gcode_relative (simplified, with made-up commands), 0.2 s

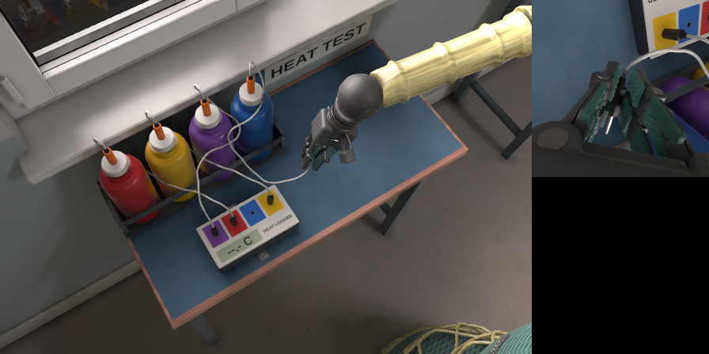R 738 -52 136, 17 30 -94, 69 64 33, 15. Base. Camera 449 388 1195, 28 -29 -92, -71 -70 0

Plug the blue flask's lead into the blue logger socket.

G91 G1 X-17.2 Y17.3 Z17.4 A3.6 B-1.4 C-10.2 S0.0
